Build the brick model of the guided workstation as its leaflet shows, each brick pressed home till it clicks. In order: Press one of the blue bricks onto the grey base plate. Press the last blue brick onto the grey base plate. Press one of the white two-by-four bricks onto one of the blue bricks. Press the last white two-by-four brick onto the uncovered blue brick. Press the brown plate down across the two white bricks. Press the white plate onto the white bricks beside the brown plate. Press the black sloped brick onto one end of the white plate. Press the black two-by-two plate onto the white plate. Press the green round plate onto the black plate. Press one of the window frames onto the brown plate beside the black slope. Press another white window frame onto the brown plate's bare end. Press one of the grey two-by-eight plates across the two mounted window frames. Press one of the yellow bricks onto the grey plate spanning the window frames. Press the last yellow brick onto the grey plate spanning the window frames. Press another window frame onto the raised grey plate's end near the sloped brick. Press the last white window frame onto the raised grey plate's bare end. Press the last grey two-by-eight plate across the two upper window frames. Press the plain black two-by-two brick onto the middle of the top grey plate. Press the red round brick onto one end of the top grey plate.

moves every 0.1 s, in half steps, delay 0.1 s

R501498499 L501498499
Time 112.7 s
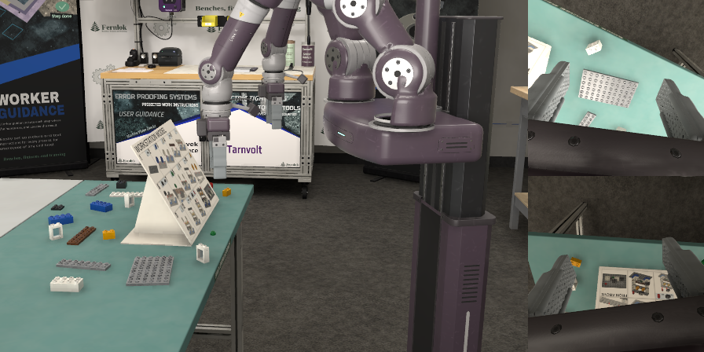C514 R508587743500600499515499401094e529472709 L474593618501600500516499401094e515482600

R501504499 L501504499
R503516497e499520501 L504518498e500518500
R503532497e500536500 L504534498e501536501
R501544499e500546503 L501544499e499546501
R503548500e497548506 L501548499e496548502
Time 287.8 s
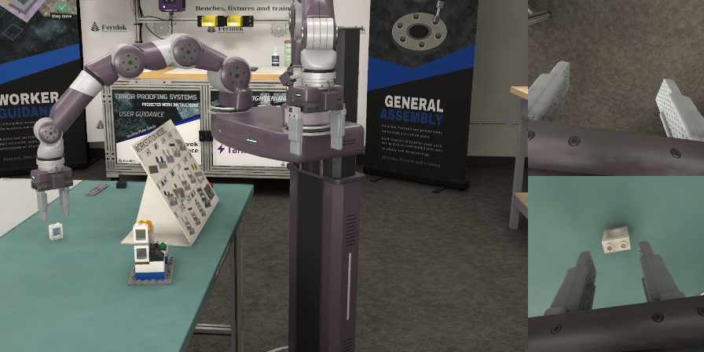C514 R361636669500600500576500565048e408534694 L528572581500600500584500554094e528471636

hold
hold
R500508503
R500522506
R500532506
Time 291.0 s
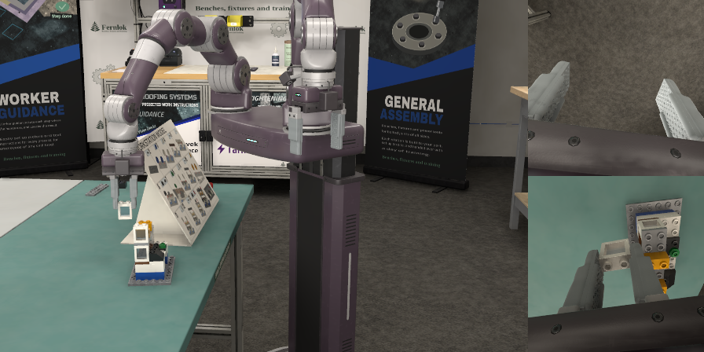C514 R421615624499600500599501512031e444512670 L528572581500600500584500555094e528471636

R550514505500508497500
R523516505
hold
hold
hold
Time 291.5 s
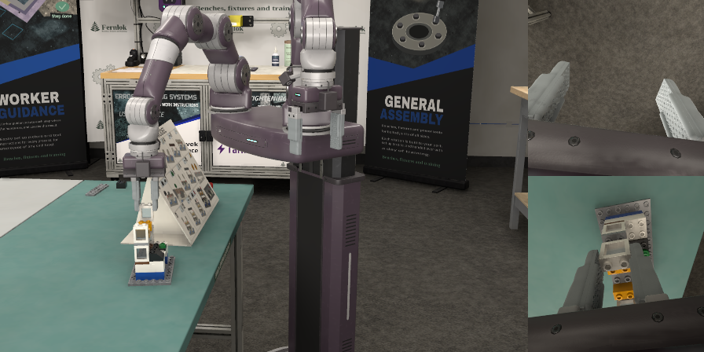C514 R431617625500600500600500507031e450509669 L528572581500600500584500554094e528471636

hold
hold
R499504504
R497510506501502501500
R499510504
R500508503500500500500
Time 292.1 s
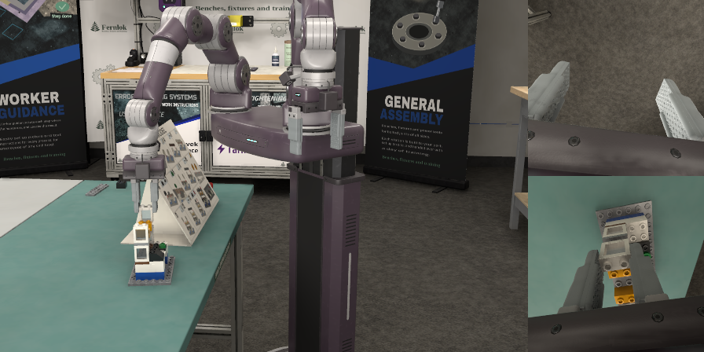C514 R431618625500600501600500506031e450510669 L528572581500600500584500555094e528471636

R500506503
R500504503
hold
hold
R501504501
R501510501
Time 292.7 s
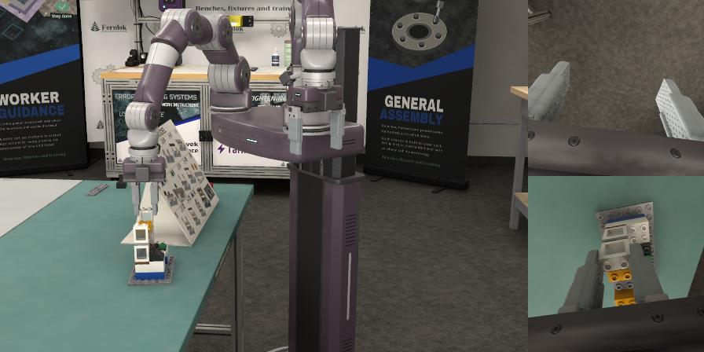C514 R431620625500600501600500506031e449511668 L528572581500600500584500555094e528471636

R501512501
R500510503
R500512503
R500510503
R500506503
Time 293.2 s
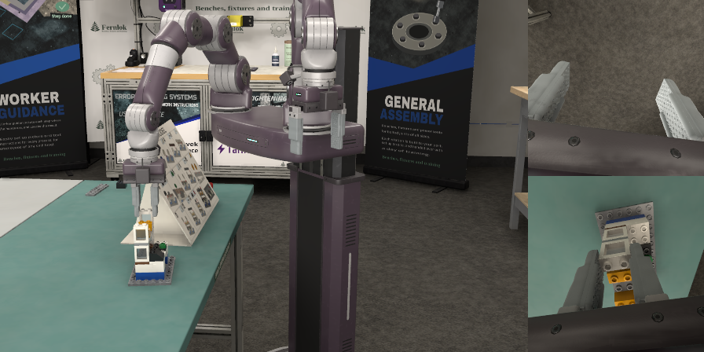C514 R431621625500600501600500507031e449512668 L528572581500600500584500555094e528471636

R500502503
R500500503
hold
hold
R500500503500500500517
hold
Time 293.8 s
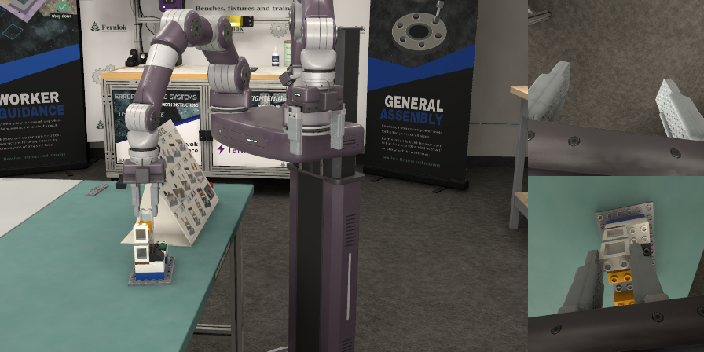C514 R431620625500600501600500507031e449512668 L528572581500600500584500555094e528471636

hold
hold
R497482503
R489452506
R463434517
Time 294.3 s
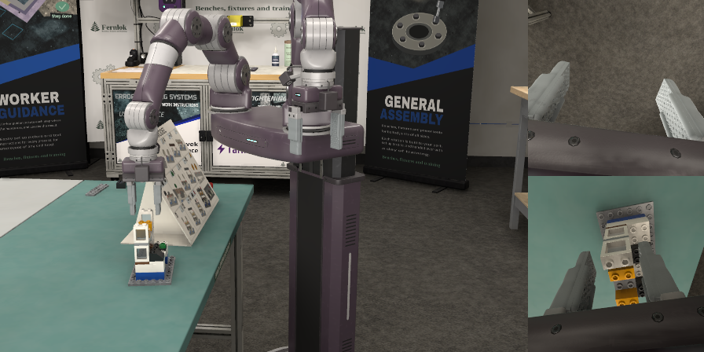C514 R430618625500600501600500507048e449511668 L528572581500600500584500555094e528471636

R425434535
R398448553
R390462571
R397478584500502500500
R409492598
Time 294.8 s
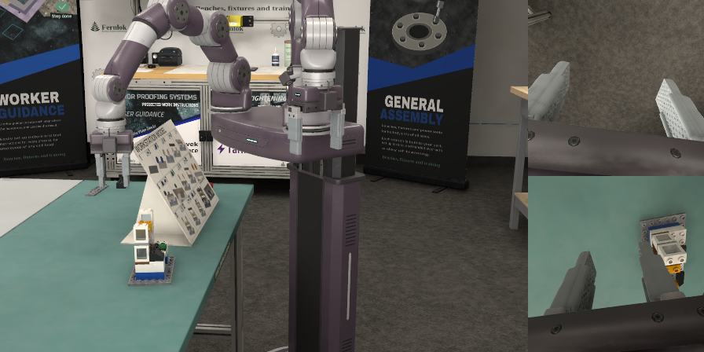C514 R407605638500600500600500507048e440502679 L528572581500600500584500555094e528471636

R423504611501504501500
R437516621501506501500
R449526624
R457530628501504501500
R464532629501506501500
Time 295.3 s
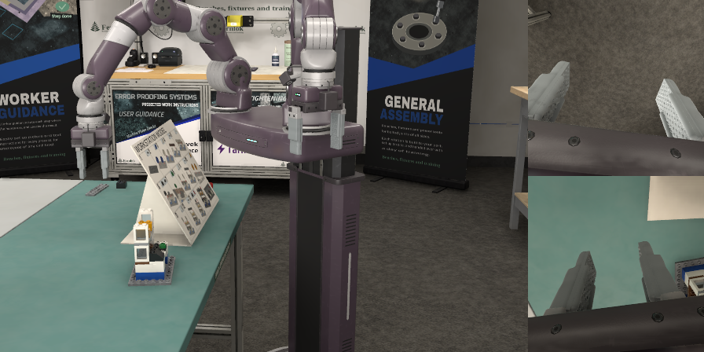C514 R390608668501600499600499503048e429500694 L528572581500600500584500555094e528471636

R468534630501506501500
R472536629501506501500
R474536630501506501500
R474536633503506500500
R474534633503506500500
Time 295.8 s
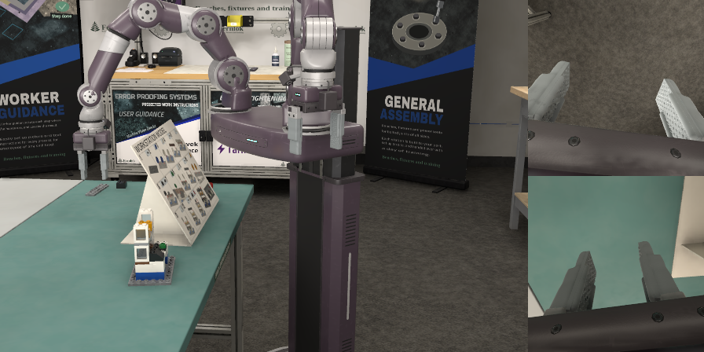C514 R381618702500600499600500498048e420502711 L528572581500600500584500555094e528471636

R474534633503506503500
R474534633503506503500
R472530632501506501500
R471530630503506500500
R470528632503506500500
